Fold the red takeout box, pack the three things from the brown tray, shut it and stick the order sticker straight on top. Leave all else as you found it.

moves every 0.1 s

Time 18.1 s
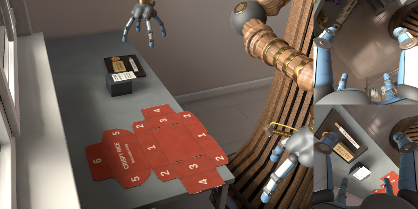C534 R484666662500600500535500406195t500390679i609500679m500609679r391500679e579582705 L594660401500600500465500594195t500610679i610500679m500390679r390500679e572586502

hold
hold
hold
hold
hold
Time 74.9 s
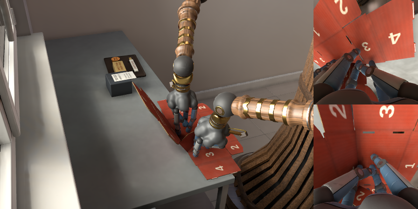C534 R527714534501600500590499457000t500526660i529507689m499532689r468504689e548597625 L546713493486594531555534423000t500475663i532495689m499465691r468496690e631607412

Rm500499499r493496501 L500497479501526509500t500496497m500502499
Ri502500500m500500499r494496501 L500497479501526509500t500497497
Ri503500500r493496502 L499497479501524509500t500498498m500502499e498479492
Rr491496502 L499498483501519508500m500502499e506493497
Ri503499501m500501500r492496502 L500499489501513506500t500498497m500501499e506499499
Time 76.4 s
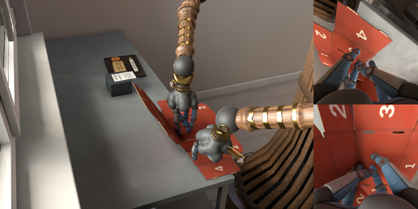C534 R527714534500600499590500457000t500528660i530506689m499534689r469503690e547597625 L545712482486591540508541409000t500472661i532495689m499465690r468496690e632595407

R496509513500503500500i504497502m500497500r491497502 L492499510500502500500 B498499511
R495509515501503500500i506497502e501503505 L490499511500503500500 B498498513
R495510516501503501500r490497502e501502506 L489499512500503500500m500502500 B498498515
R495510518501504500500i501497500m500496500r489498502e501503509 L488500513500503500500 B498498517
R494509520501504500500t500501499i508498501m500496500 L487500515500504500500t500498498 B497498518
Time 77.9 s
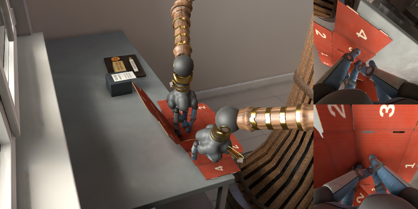C534 R527714534501600498590498457000t500526661i524505688m499533689r467502689e537595627 L545712482486591540508541409000t500472660i532495689m499464690r468496690e638601412

R492509523502505501500 L484500517500505500500 B497497522
R492509523502505501500r494502501e500501508 L484500517499504500500 B497497522
R493509522503504501500 L485499517499504500500 B497498521
R493509520503504502500m500494498 L486499515500503500500 B497498520
R494509520502504502500r494503501 L487499514500503500500 B498498518
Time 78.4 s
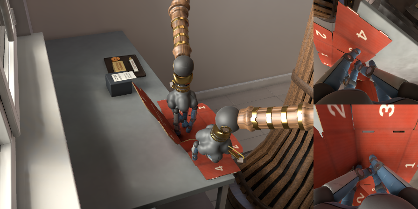C534 R527715534501600498590498457000t500526661i524505688m500532689r467501689e533594626 L546712482486591540509541409000t500472660i532495689m499464690r468496690e641602415

R494509519502503501500m499494498 L488499514500504501500 B498498517
R494509517502503501500r497504501 L488499512500503501500 B498498515
R495509515502503501500r496505502 L489500511500502500500 B498498514
R496509514502503501500r496505502 L491500510500502500500 B498498512
R498509513502502501500 L493500509500502500500 B499499510
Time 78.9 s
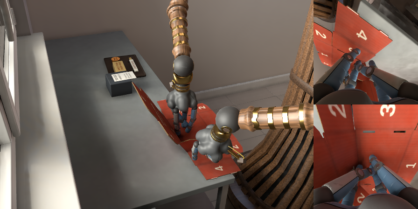C534 R526715534500600497590499456000t500526661i524505688m499532689r469503689e531594627 L545712482486591540508541409000t500472660i532495689m499464690r468496690e643604418

R499509511r492504502 L494499507500502500500 B499499508
R499509509503501500500t500500499 L495499505e490498502 B499499507
R500509507r491505502e501502493 L498500504 B499500505
Rm500494499r495505501e501502491 L499499502
Rm500493498r497505500
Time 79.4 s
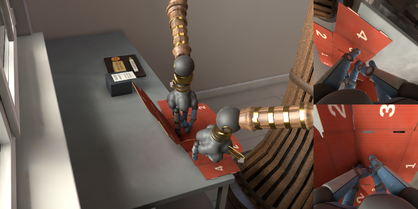C534 R526715534500600498590499457000t500526660i524505688m499531689r469502690e530593626 L546712482486591540509541409000t500472660i532495689m499464690r468496690e643603418

R501509502502500500500t500501499m500492498r499506500
R501509503t500501499m500490497r490506501
Ri508500501r488506501
Rm499489497
Ri509500501r488506501
Ri510500501m500488496r488505501
Rt500501499i511500501m500487496r488505500
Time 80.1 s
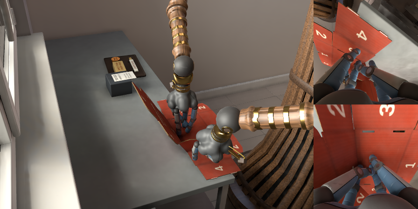C534 R527715533501600498590498457000t500525661i524505688m499530688r469504690e530593626 L546711481486591540509541409000t500472660i532495689m499464690r468496690e643603418

Rt500500499i512501501m500486495r488504500
R500500501500500500500i511499501m500497498r488503500
R500498504t500500499i510499501m500502499r491502500 L506496500499499500500
R500495508501500500500t500501499i509499502m500505500r495499500 L516489499499496499500
R501495510i509499502m500506500r499498501 L524489506497491497500e517497494
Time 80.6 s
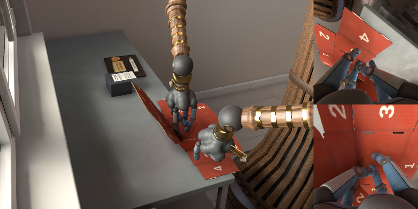C534 R526714535501600498590499457000t500525660i536506689m499531687r459508689e530592628 L548710481485591539512541409000t500472660i532495689m499464690r468496690e647602416

R502499509501500501500t500502499i498500501m500506501r507496501 L528494517495485495500e515504498
R501504508i494500500m500501501r509497500 L528498525494481495500e510507501
R499506505501500500500t500502499i493500499 L528499526494478495500
R499508503t500502499m500497500r505499499 L529500527494477495500
R501510501t500502499i497499499m500497500 L531500528494475496500
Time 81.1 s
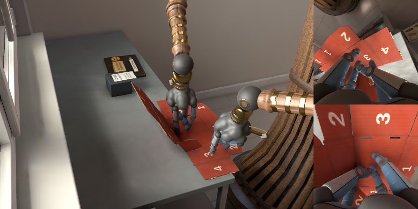C534 R526714538500600500590500457000t500527659i534506690m499534688r466504690e530592628 L562708491482595525543530415000t500472660i532495689m499464690r468496690e656607417

R501511502t500501501r503499500 L534500531494473497500
Rt500502499i496499499m500499500 L535500534493471499500
Rt500502499i495499499 L532502537494469500500
Rt500501499i494499499 L527503540496468502500
Rr501500500 L521504543499468505500
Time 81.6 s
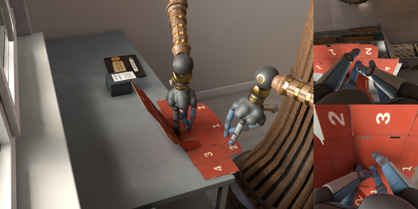C534 R526714538500600500590500457000t500529659i535506690m499534689r467504690e530592628 L580708508476597504583522448000t500472660i532495689m499464690r468496690e667630431

Rt500498502i493499499r500499500 L516505546501469508500
Rr499499500 L513505547503469509500
Rr500499500 L512506546504470510500
Rt500501499i496498499m500498500 L510507540504474510500
Rt500501499i497498499r501499499 L509507534504477509500e503521533
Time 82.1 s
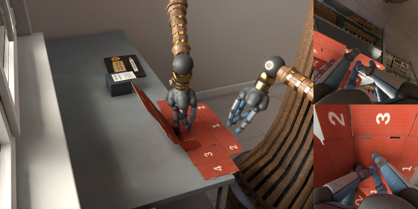C534 R526714538500600500590500457000t500527661i534506690m499534689r467504690e530592628 L588711533461591489591540508000t500472660i532495689m499464690r468496690e675652456

Ri497498499m500498500r499499500 L508509529504481509500e485510516
Ri494498498r501499499 L508514521502489508500e467497497
Ri493498498r504499499 L508519513499495507500e459490489
Ri492498498 L507521509499497507500e456489491
Ri491498498r505499499 L504524508499498507500e459490496
